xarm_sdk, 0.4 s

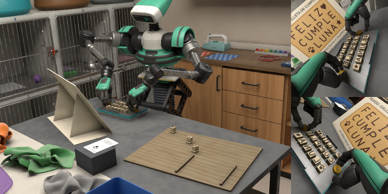R 568 -20 42, 2 8 -100, 96 26 4, 36, tips 15 21 124, 23 72 125, 6 73 126, -10 40 66, -21 39 59. L 597 179 50, -2 -8 -100, -65 76 -5, 8, tips 28 -38 122, 22 -60 123, 5 -62 124, -10 -41 57, -22 -41 51. Base. Camera 2006 1133 667, -80 -51 -32, -52 85 -6
right.set_servo_cartesian([568.3, -20.3, 42.1, 177.7, -4.0, 105.4])
right.set_gripper_position(322)
right.move_thumb(15.5, 21.1, 124.2)
right.move_index(23.3, 72.3, 125.0)
right.move_middle(6.1, 72.6, 125.6)
right.move_ring(-9.8, 39.9, 66.0)
right.move_little(-21.2, 39.3, 59.3)
left.set_servo_cartesian([597.4, 179.1, 49.5, -177.1, -3.9, -139.8])
left.set_gripper_position(73)
left.move_thumb(27.9, -37.9, 121.5)
left.move_index(22.5, -60.4, 123.4)
left.move_middle(4.6, -61.7, 124.1)
left.move_ring(-9.8, -41.0, 56.9)
left.move_little(-21.8, -41.4, 51.4)
base.move(0.0, 0.0, 0.0)

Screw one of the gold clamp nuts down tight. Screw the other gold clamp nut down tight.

right.set_servo_cartesian([568.2, -20.0, 42.6, 177.7, -4.0, 105.4])
right.move_thumb(15.7, 20.8, 124.1)
right.move_index(24.1, 72.9, 125.0)
right.move_ring(-9.9, 39.8, 66.0)
right.move_little(-20.9, 39.4, 59.4)
left.set_servo_cartesian([596.2, 180.3, 48.4, -177.2, -3.8, -140.7])
left.set_gripper_position(1)
left.move_thumb(19.1, -45.6, 118.8)
left.move_index(22.9, -57.6, 122.8)
left.move_middle(5.6, -57.1, 121.4)
left.move_ring(-10.6, -42.6, 56.7)
left.move_little(-21.9, -41.7, 51.6)
base.move(-0.2, 0.0, 0.0)
